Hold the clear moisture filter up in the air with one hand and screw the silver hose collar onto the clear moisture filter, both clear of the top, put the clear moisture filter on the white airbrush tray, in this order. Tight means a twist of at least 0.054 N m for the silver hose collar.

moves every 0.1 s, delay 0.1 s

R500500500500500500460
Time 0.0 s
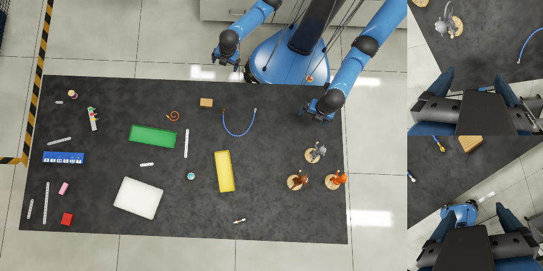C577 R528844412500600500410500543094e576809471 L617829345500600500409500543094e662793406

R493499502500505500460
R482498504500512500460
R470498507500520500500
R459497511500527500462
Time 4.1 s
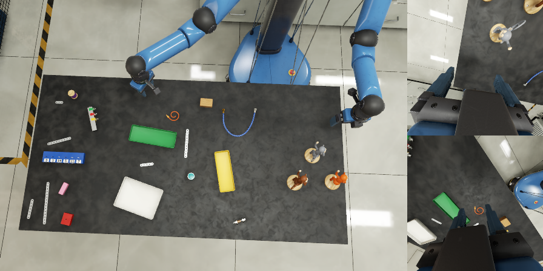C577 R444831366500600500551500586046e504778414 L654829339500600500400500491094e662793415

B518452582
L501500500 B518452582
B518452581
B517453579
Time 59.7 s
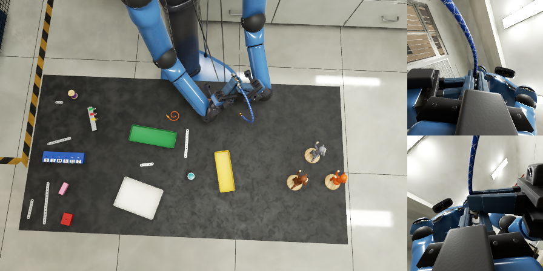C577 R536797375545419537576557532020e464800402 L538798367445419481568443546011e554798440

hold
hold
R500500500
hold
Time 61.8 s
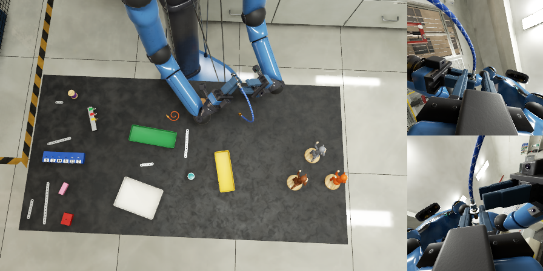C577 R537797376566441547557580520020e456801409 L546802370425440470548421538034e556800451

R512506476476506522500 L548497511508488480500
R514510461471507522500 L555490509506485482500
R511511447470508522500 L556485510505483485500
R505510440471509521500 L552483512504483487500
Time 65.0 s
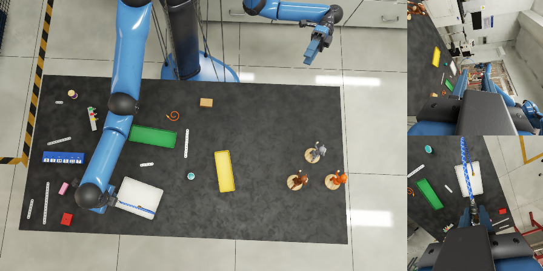C577 R418797262500600500465500406020e435758338 L602787390447497415475405519034e557801462

hold
hold
hold
hold
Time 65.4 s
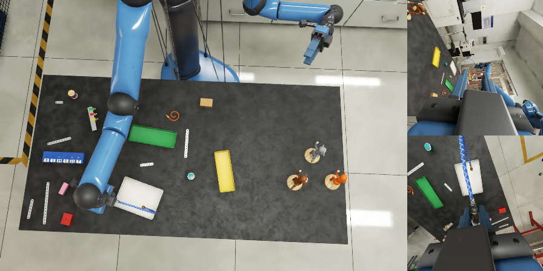C577 R418797262500600500465500406020e435758338 L602787390447497415475405519034e557801462

R501499500
hold
hold
hold
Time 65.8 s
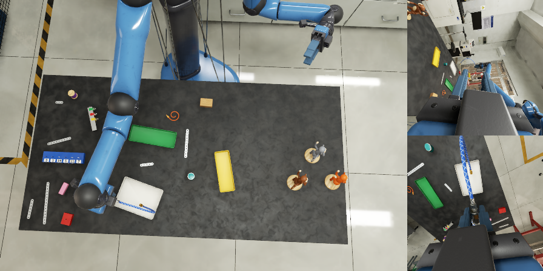C577 R418797262500600500465500406020e436758337 L602787390447497415475405519034e557801462

hold
hold
hold
hold
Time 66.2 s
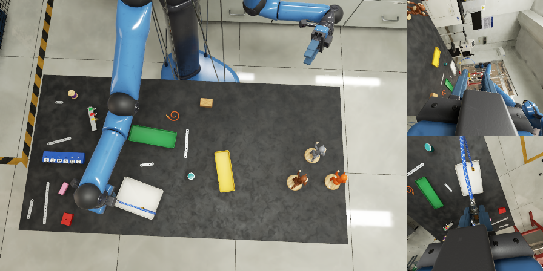C577 R418797262500600500465500406020e436758337 L602787390447497415475405519034e557801462

hold
hold
hold
hold
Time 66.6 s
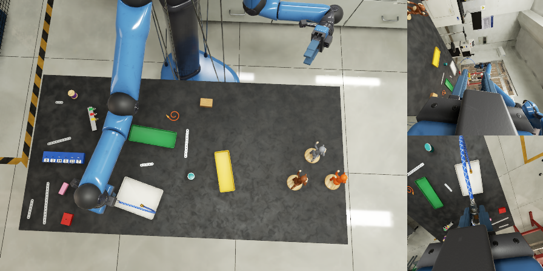C577 R418797262500600500465500406020e436758337 L602787390447497415475405519034e557801462

hold
hold
hold
hold
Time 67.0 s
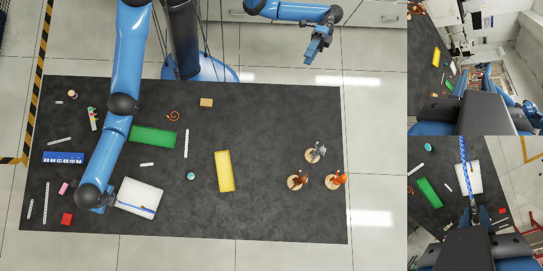C577 R418797262500600500465500406020e436758337 L602787390447497415475405519034e557801462

R500500501
R500504501e500505500 L500504501e499505500
R500511500e500511500 L500511501e499512500
R500518500e500517500 L500517500e499518500
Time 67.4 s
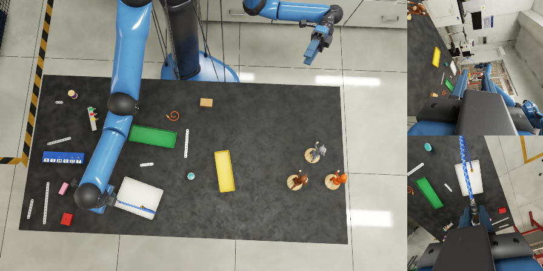C577 R418799262500600500465500406020e436760338 L602788390448497415475405519034e557803462

R501523500e501521500 L500523499e499520500
R501524500e501522501 L500525500e499521500
R500523500e500521500 L500523500e499521500
R499520500e500520500 L500520500e499520500
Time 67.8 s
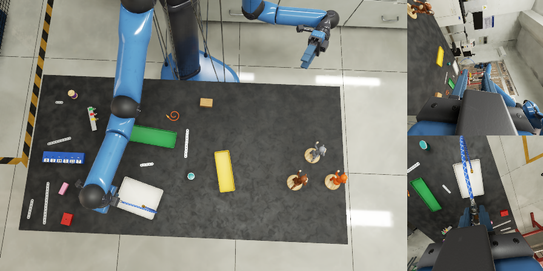C577 R418809262500600500465500406020e436770338 L602799390447497415475405519034e557812462

R500519501e500519500 L500519501e500520500
R500518501e500519500 L500518501e500520500
R500519500e500520500 L500519500e500520500
R500520500e500520500 L500520500e499520500
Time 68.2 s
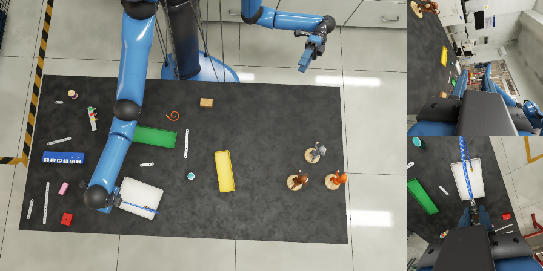C577 R418818262500600500465500406020e436778338 L602807390447497415475405519034e557821462

R500519500e500519500 L500519500e499520500
R500517500e500519499 L500518500e500520500
R500513500e500518499 L500514500e500520500
R500506501e500511499 L500507501e500513500
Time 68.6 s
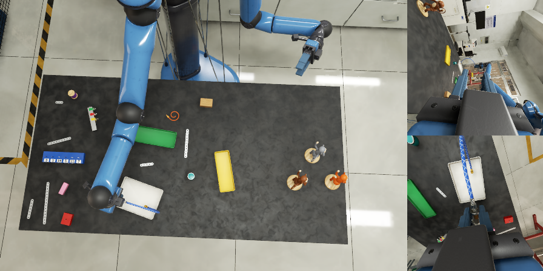C577 R418826262500600500465500406020e436787338 L602816390448497415475405519034e557830462

L500501501
hold
hold
hold
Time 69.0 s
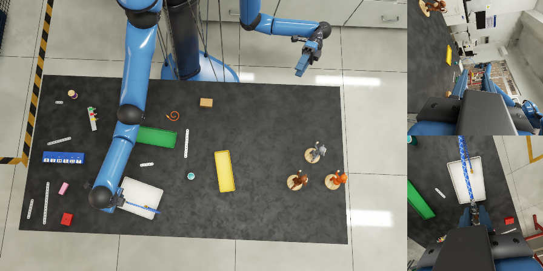C577 R418827262500600500465500406020e436788338 L602817390447497415475405519034e557831462

R501510501
R503521503500499500500
R504531505500498500500
R504537507500497500500
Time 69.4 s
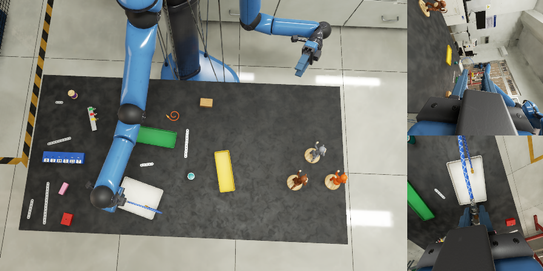C577 R419833263500600500466500406020e436791340 L602817390447497415475405519034e557831462

R504542509500495500500
R504543510499494500500
R504543510499494500500
R504544510500495500500
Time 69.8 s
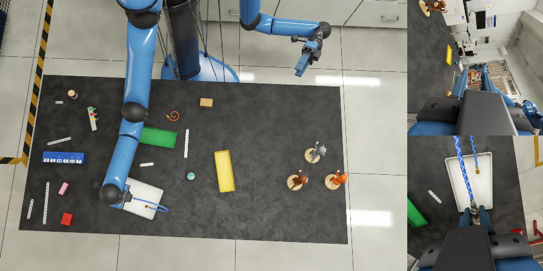C577 R421852267500600500474500404020e438799345 L602817390447497415475405519034e557831462

R503543510500495500500
R502539509500496500500
R502533506500497500500
R501526504
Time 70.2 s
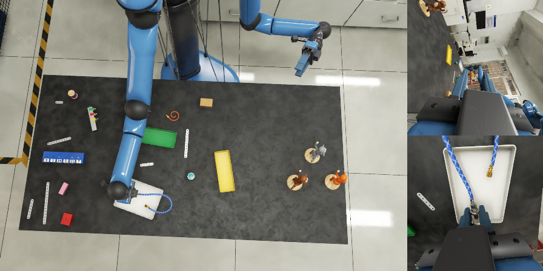C577 R422870271500600501480501402020e439802348 L602817390447497415475405519034e557831462

R501517503
R500510502
R500505501
hold
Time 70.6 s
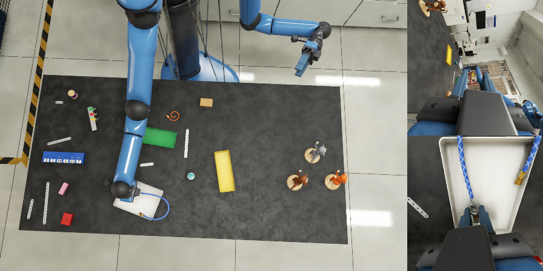C577 R422877271500600500481500402020e439802348 L602817390447497415475405519034e557831462

hold
hold
R500504501500500499523
hold
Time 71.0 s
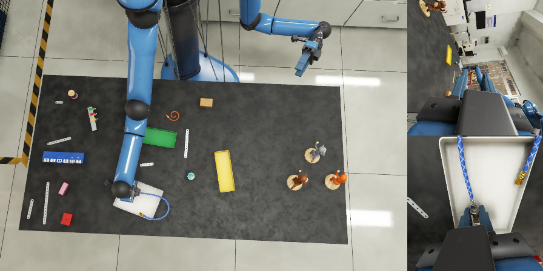C577 R422877271499600500481500402020e439802348 L602817390447497415475405519034e557831462

hold
hold
R500500499500500500500
hold
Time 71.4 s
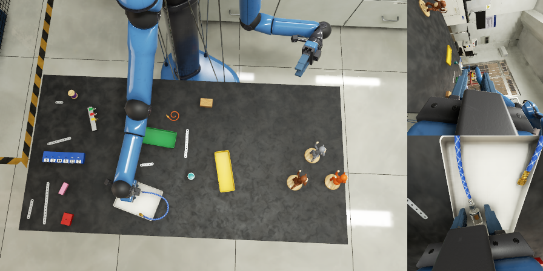C577 R422878272500600500481500402043e439802348 L602817390447497415475405519034e557831462

R500494500
R500485500
R500474500
R500463500
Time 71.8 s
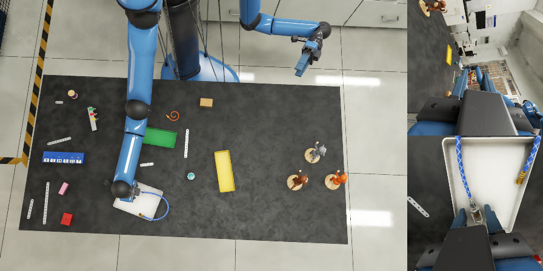C577 R422875272500600500481500402043e439803349 L602817390447497415475405519034e557831462

R500456500
R500455501
R500460501
R500469500
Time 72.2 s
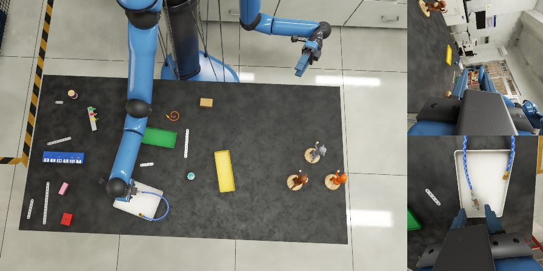C577 R422857272500600500481500402043e439804350 L602817390447497415475405519034e557831462

R500481500
R500492500
hold
hold
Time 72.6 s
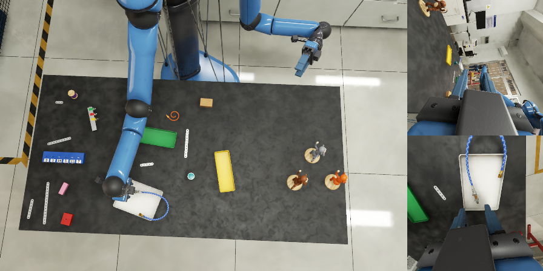C577 R423848272500600500481500402043e439803349 L602817390447497415475405519034e557831462

hold
hold
hold
hold
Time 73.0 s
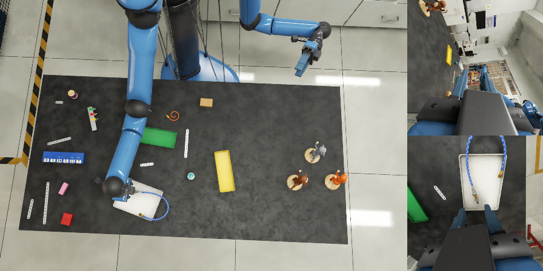C577 R423848272500600500481500402043e439803349 L602817390447497415475405519034e557831462

hold
hold
hold
hold
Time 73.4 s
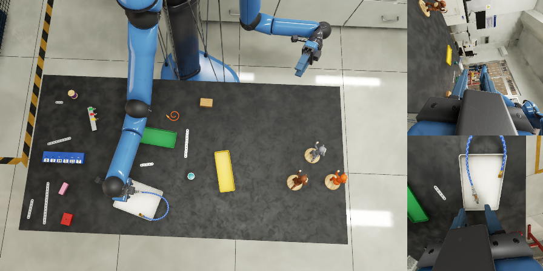C577 R423848272500600500481500402043e439803349 L602817390447497415475405519034e557831462

done
